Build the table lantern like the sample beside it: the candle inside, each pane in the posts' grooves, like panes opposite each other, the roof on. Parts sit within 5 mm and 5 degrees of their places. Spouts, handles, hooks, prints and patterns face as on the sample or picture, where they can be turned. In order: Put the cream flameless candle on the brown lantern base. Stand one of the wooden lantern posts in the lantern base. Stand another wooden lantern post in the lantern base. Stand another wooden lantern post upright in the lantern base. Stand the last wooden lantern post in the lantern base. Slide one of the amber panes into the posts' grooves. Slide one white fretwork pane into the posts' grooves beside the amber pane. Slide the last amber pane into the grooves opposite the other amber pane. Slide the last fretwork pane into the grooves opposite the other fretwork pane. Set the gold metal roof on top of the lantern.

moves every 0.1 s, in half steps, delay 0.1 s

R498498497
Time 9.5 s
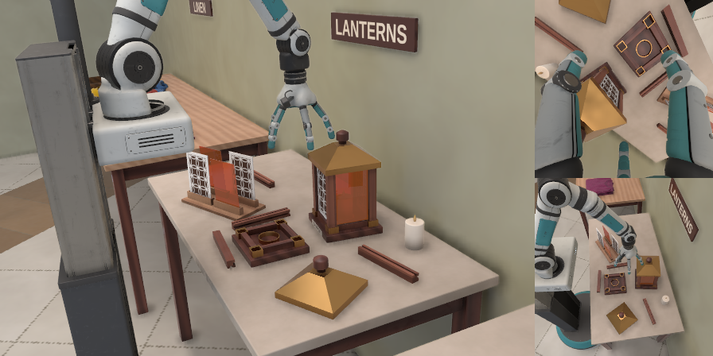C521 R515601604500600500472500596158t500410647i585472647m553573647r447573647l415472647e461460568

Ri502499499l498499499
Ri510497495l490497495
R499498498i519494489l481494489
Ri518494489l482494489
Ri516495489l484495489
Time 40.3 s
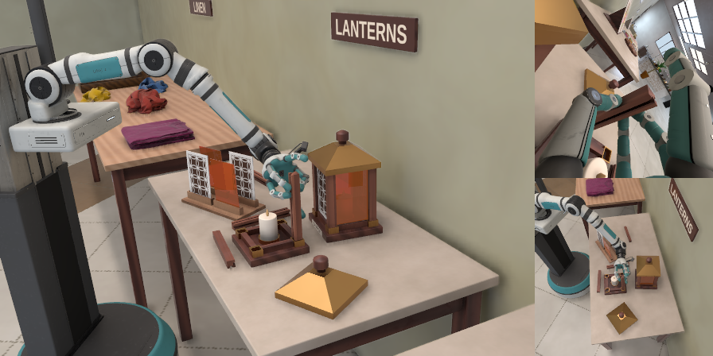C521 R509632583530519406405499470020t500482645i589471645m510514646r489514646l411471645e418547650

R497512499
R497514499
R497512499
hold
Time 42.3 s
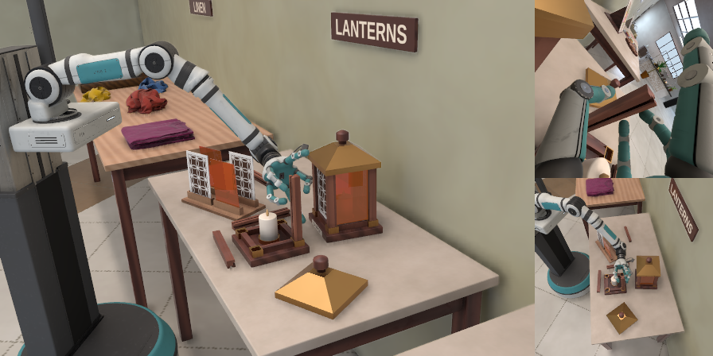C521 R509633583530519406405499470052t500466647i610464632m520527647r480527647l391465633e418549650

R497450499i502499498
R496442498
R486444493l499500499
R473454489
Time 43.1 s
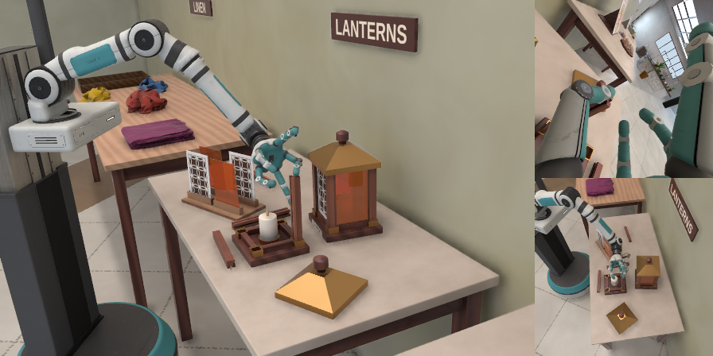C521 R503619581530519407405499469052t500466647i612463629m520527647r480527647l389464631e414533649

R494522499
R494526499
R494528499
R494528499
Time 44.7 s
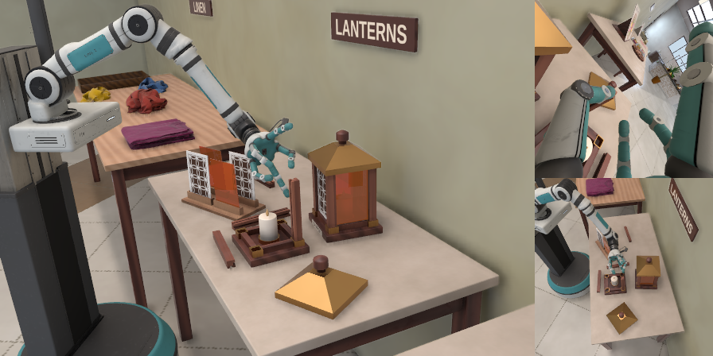C521 R500618590540526412409505459052t500466647i612463629m520527647r480527647l389464631e410523652

R485494563527476494500
R485494563529478493500
R487494564530480494500
R487494564531480496500
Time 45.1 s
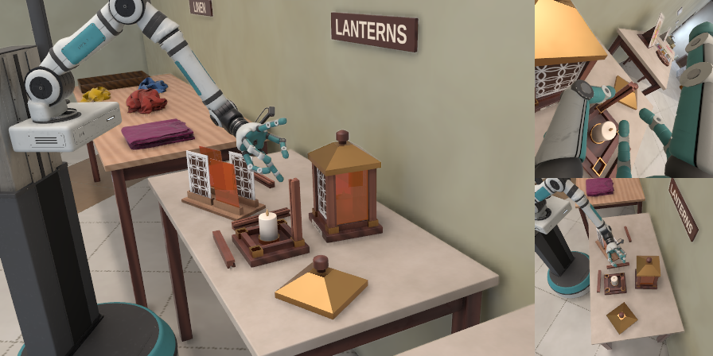C521 R498617606559541430419521445052t500466647i612463629m520527647r480527647l389464631e402510654

R486494565533480495500
R485494568534482497500
R486494569533484499500
R487494571534484501500
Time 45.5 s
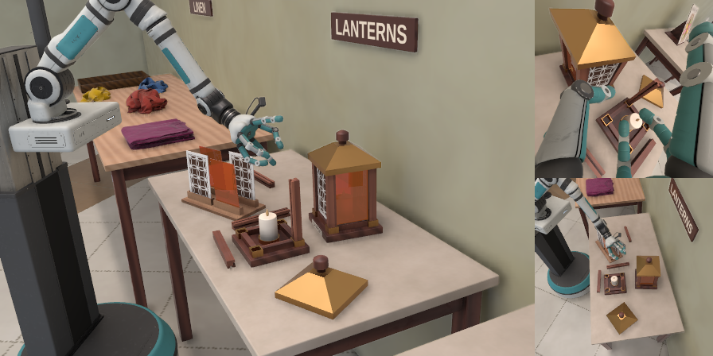C521 R496616622568554451428537441052t500466647i612463629m520527647r480527647l389464631e395500656

R487496574534484504500
R488498575533486507500
R488500580534486511500
R489502584533486514500
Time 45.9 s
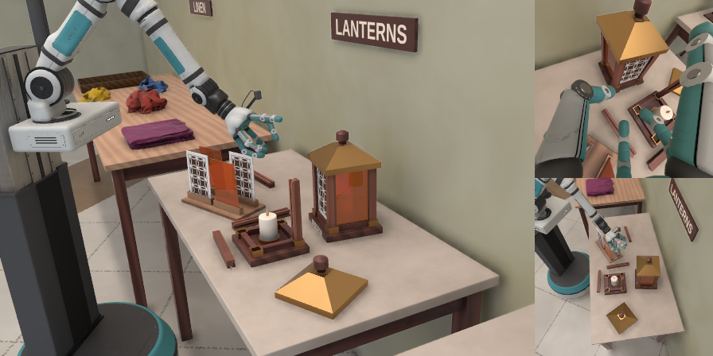C521 R493616640571566473433549444052t500466647i612463629m520527647r480527647l389464631e388494658

R491506588533488517500
R495508585528490517500
R498510562519492514500
R499510534511494509500
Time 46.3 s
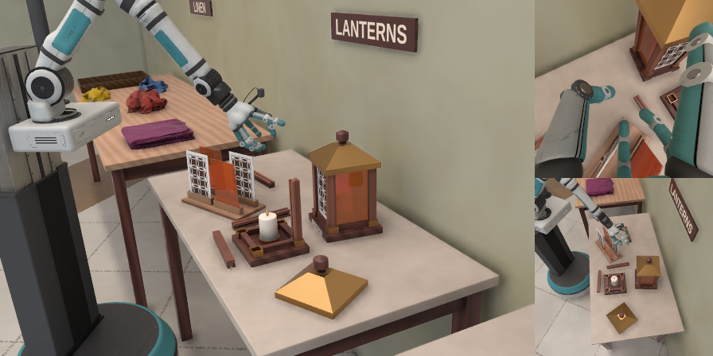C521 R492619659563577494431553450052t500466647i612463629m520527647r480527647l389464631e386492661

R500508522510496508500
R502508521509498506500
R502510521509498506500
R499510520506498506500
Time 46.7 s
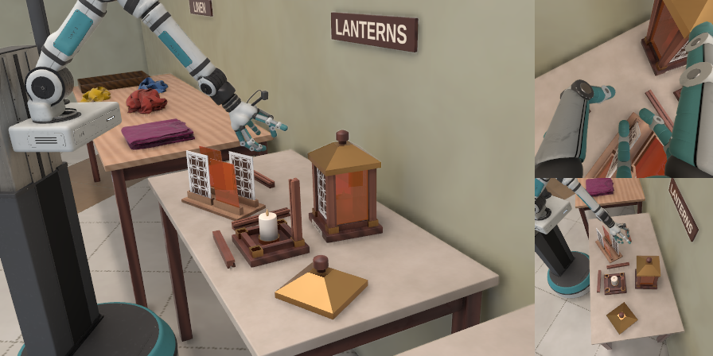C521 R492622665559581501429552452052t500466647i612463629m520527647r480527647l389464631e388494662

R498508518506498506500
R498516530509496511500
R500534550516494520500
R498552566519494528500
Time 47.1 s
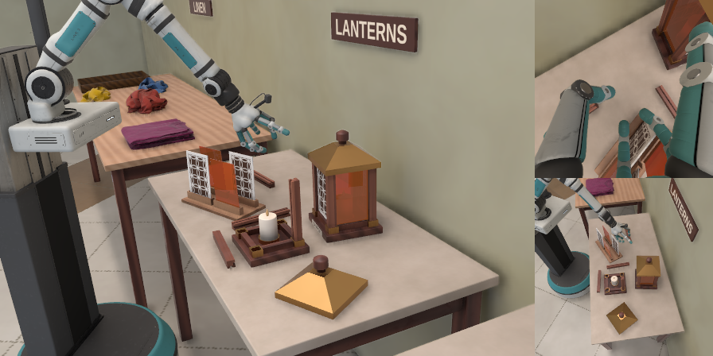C521 R492624670554584507428551453052t500466647i612463629m520527647r480527647l389464631e390496662

R496558573518494531500
R495558575515494533500
R495560575509496535500
R493564577502496535500
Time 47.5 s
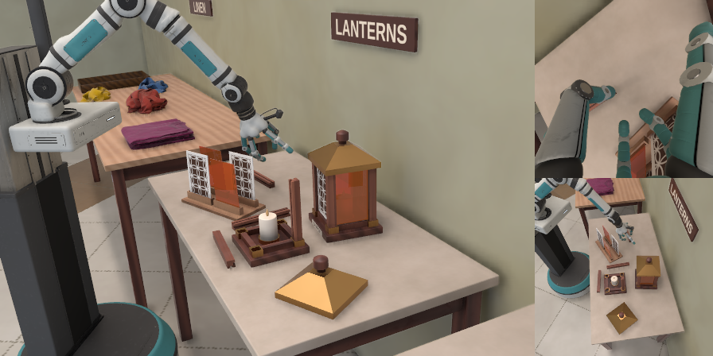C521 R491639688530593520418536456052t500466647i612463629m520527647r480527647l389464631e400506666

R493566579495496535500
R493566579489496534500
R493568579483498528500
R492566568483500521500
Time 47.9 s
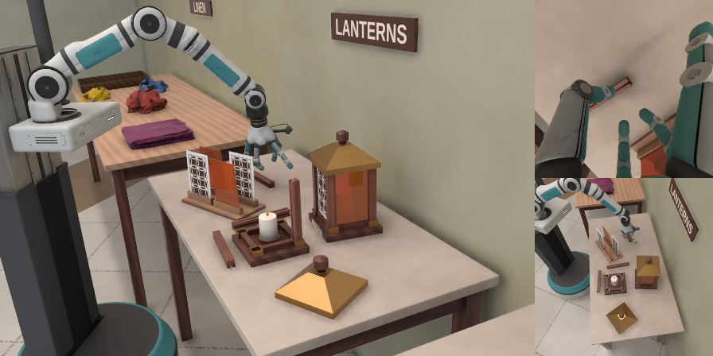C521 R490654705504599515413511452052t500466647i612463629m520527647r480527647l389464631e410524676

R495562542489500512500
R497546517495500503500
R498520504
R497502499
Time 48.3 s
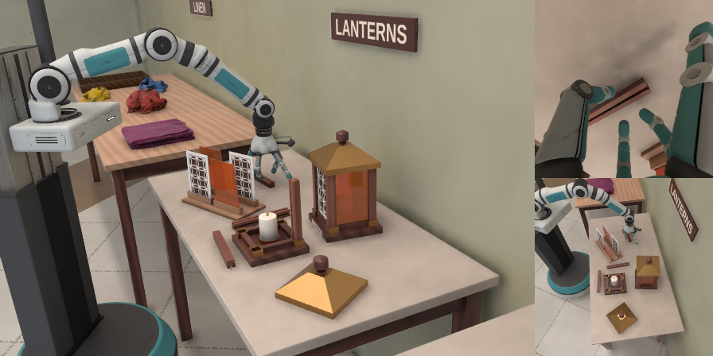C521 R489666713495600507412499452052t500466647i612463629m520527647r480527647l389464631e414541685

hold
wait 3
R498496501
hold
hold
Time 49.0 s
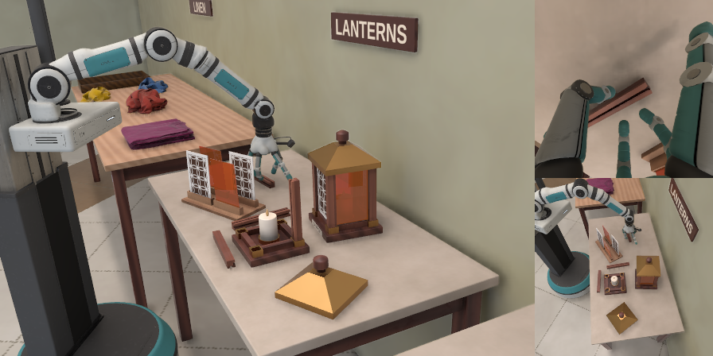C521 R489667714496600507412500452052t500466647i612463629m520527647r480527647l389464631e414542685

hold
R499514498t500503500m498497500r502497500
R498530497501498502500t500507500m496494500r504494500
R496532498t500510500m494492500r506492500
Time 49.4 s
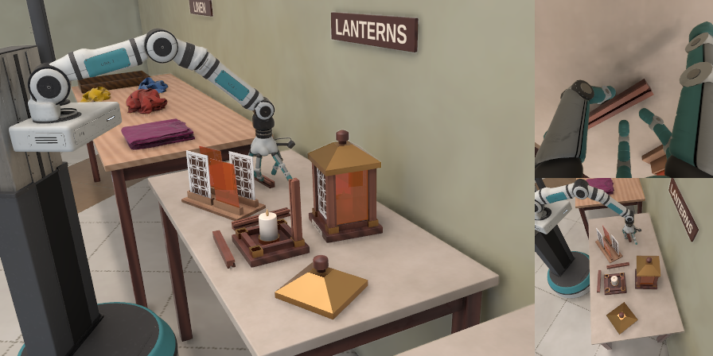C521 R489669714496600507412500452049t500467647i612463629m519526647r481526647l389464631e414543685

R497522499t500511500m493491500r507491500
R497510499t500511500m493490500r507490500
Rt500511500m496495500
Rt500505500m496495499r504495499
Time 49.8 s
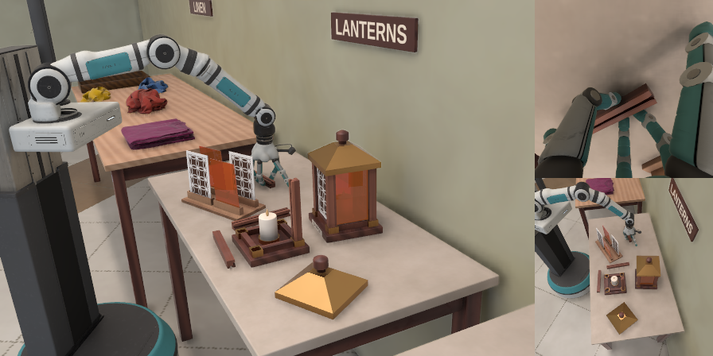C521 R489673714495600508413500451024t500480647i612463629m512516648r488517648l389464631e415547685

Rt500504497m497495497r503495497
Rt500512492i496502504m493489493r507489493l501500501
Rt500519488i494502505m490485490r509485490l504501504
Rt500521487i494502505m490485490r509484490l507502506
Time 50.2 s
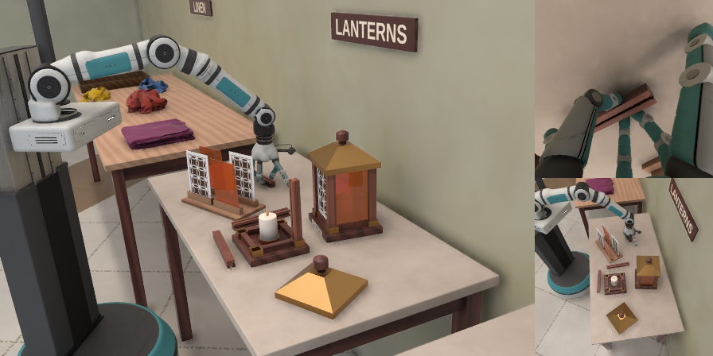C521 R489673714495600508413500451019t500481647i611464631m509514646r491515646l390464632e415547685

Ri494502505m493484490r506484490l507502506
Rt500521487i494502505m495484491r505485491l506502505
Ri494502504l505502504
R499494498i494502504m496484491r504485491
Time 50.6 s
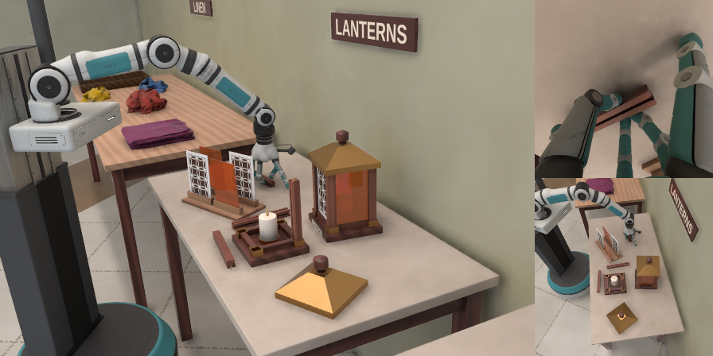C521 R489673714495600508413500451017t500482646i603466637m507514645r493514646l397467638e415547685

R499480498i494502504r504484491
R498464497499498498500i493502504m497484491r503484491
R499450488496492491500
R503444479492484481500i495502503m498483492l501500500
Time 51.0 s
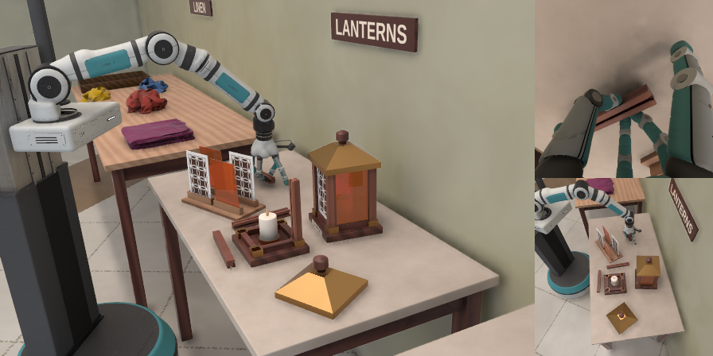C521 R489669713496600507413500450017t500482646i596469642m507514645r493514645l400468640e414544685

R507444467492478477500i495502502r502484492
R509448456492476474500
R512452449491478472500t500522486i497501501r501483491l504501502
R512452446491478472500m498483491l506502503
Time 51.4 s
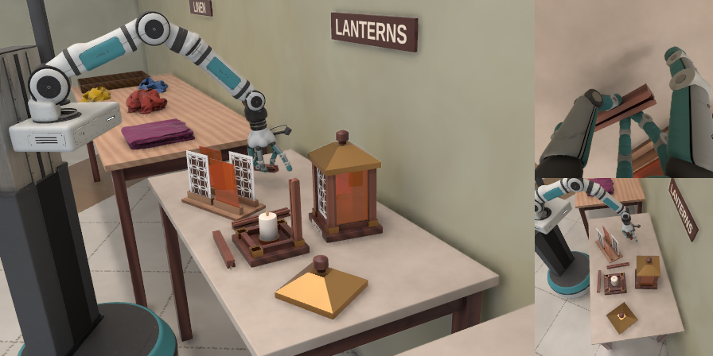C521 R492657705514599502424512437017t500482646i590471645m508513646r493514646l401468640e410529683

R512452446492476474500
R512452446492476474500m499482492r501483492l505502503
R513452443494476473500m500483492r500483492l505502503
R513452443497476473500
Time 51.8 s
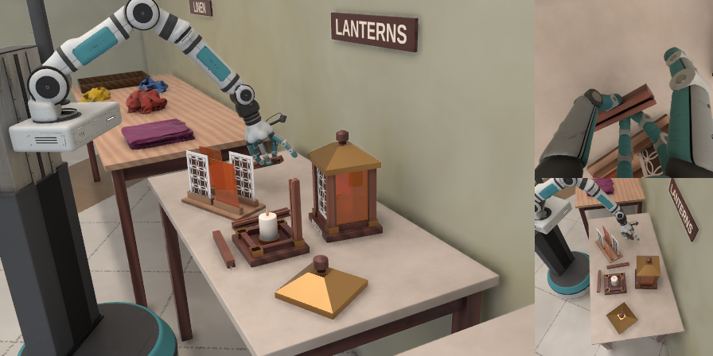C521 R495647694534594500440522423017t500481646i589471645m508513646r492513646l407470644e405516678

R514452442497478473500
R514452442494478473500
R512452442494478473500m501482492r499483492
R512452442493478471500
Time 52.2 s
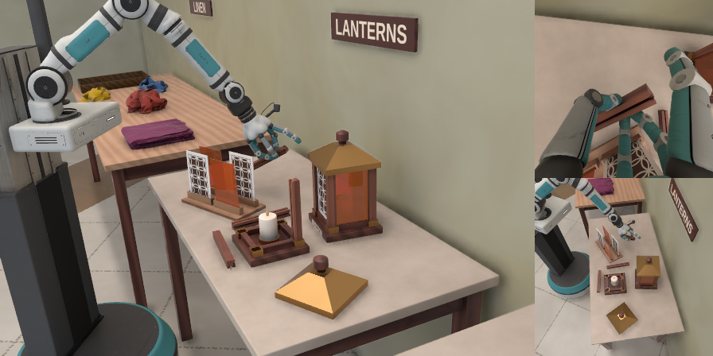C521 R499637681552585505460529413017t500481647i589471645m508513646r492513646l411471645e400507670

R512454442490480471500
R510456440488482472500
R509458438488484472500t500523485m502483492r498483492
R510456436487484470500
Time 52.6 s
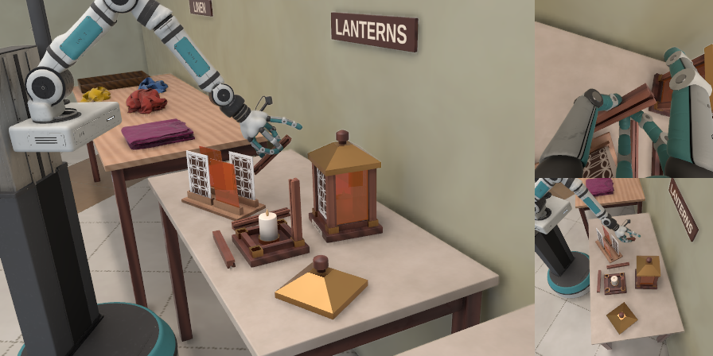C521 R502628670566574507477529407018t500481647i589471645m509513646r492513646l411471645e396502663

R508460432487484470500
R504462427487482470500
R499472419489482469500m503483493r498483493
R493482411490484471500
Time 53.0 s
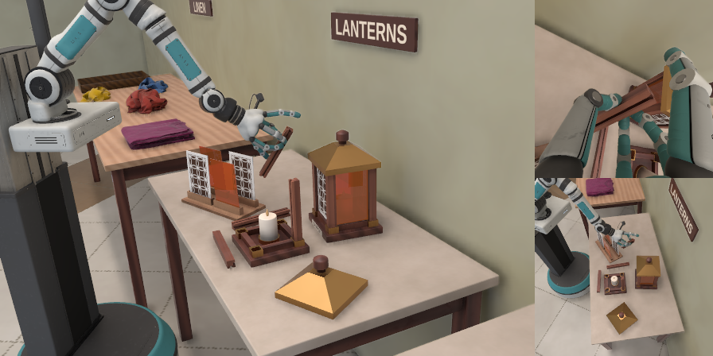C521 R505619656580559510496523403018t500481647i589471645m509513645r491513646l411471645e394500654

R489494404490484471500
R485504402491482468500
R481514400493482468500
R479518401493484468500
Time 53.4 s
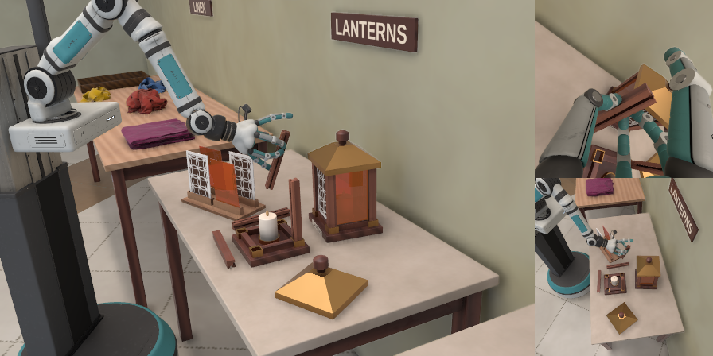C521 R502618633591538519515513402018t500481646i589471645m509513646r490513646l411471645e396505640

R479520408495484467500
R482522416495484467500m504483494r499483492
R485530435496484472500
R490536456497486478500
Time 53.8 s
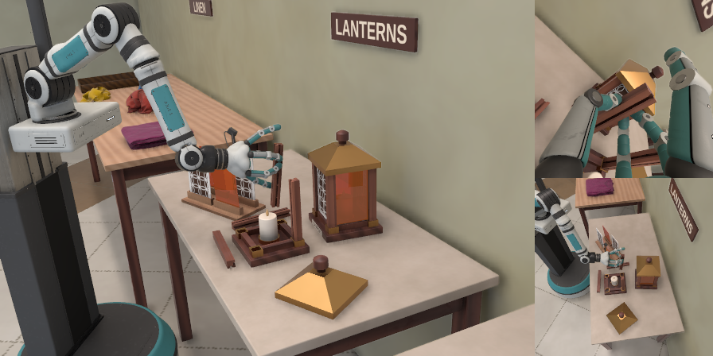C521 R499622616594519528528505404019t500481646i589471645m509513646r490513646l411471645e399519622

R494534480498492487500
R497528495
R498514501
hold
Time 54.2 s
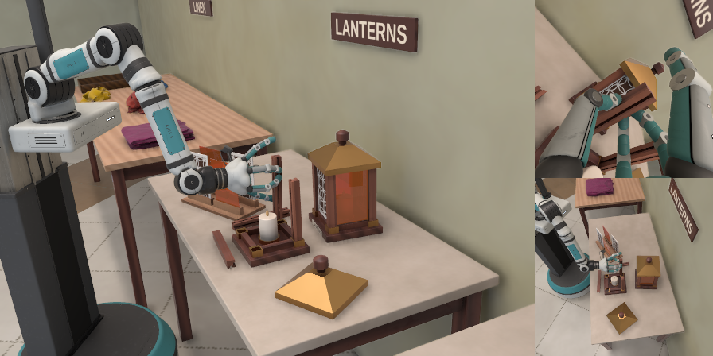C521 R498629610593509535535500406019t500481646i589471645m510513646r490513646l411471645e401532614

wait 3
R498498501
hold
hold
R499506498504498495500t500524484r498483492
R499512496509496492500
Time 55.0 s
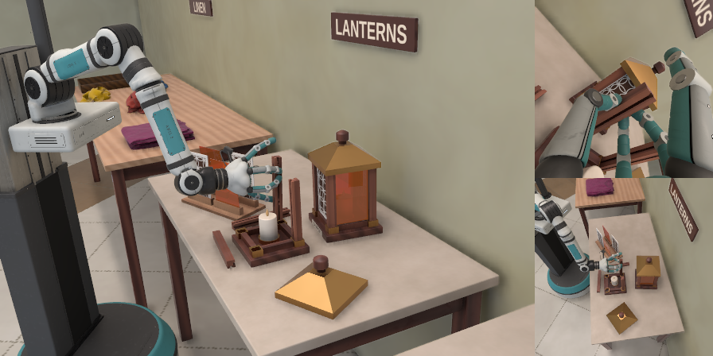C521 R498629610593510534534500406019t500481646i589471645m510513646r490513646l411471645e401532614

R499510496507496493500
R499506498
R498506501
R498508501
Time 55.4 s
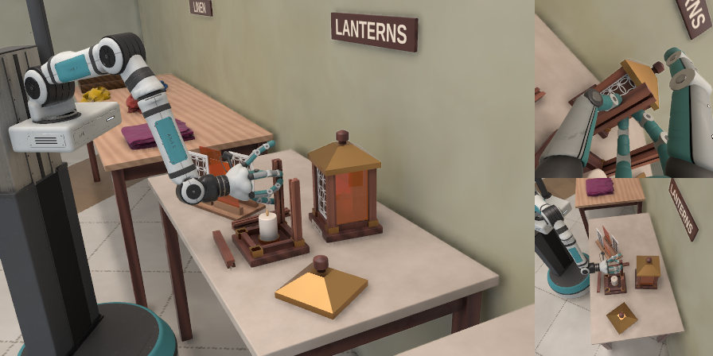C521 R498632610593504537537502407019t500481646i589471645m511513647r489513646l411471645e402538612

R498512501
R497516499
hold
R496508501m500483492r500483492
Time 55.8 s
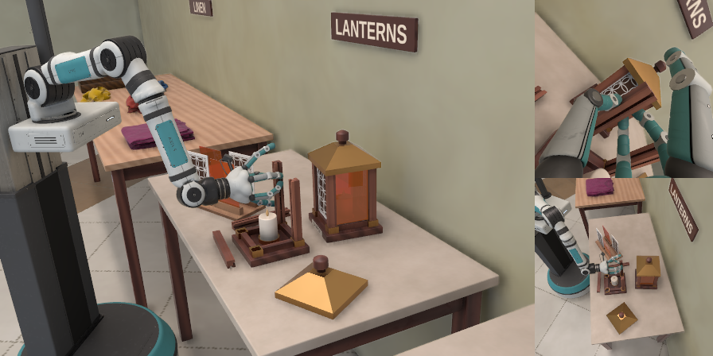C521 R498634610593503537537502407020t500481646i589471645m512513647r489513646l411471645e403540612

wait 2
R498502501t500519489m498487494r504490495
R498500501t500507497m499496498r500496498
Rt500499500m501500500r499500500
R496500501498500501500m501500500r499500500
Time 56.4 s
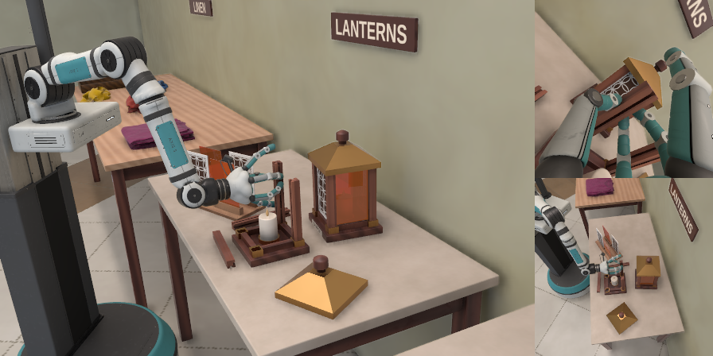C521 R499634610593503537537502407021t500481646i589471645m513513647r490514647l411471645e403541612

Rt500499500m501500500r499500500
Rt500500499m501500499
Rt500498499m502502499r497502499
Rt500494499i508497496m504507499r494506499l492497496
